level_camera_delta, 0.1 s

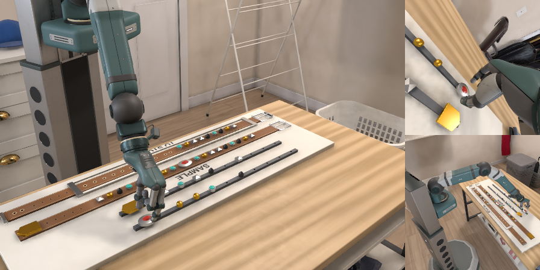R -127 606 770, -18 97 -15, 63 -1 -78, 28, tips 15 17 125, 15 76 125, 6 43 74. Base. Camera 1382, 0 47 88, 100 0 0

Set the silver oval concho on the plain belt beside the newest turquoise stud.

R500501499499500500501t500500500i500499500m500500499
